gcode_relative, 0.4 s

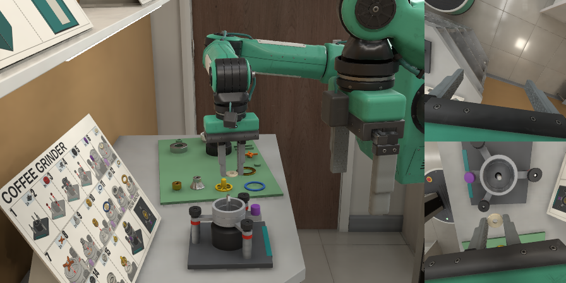R 508 99 1031, 0 -1 -100, 100 0 0, 27. L 430 559 1201, 0 0 -100, 0 100 0, 110. Camera 674 1087 1457, -12 -93 -34, -99 13 -3

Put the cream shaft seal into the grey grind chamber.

T1 G91 G1 X14.8 Y56.0 Z-2.4 A0.2 B0.3 C1.6 S22.2
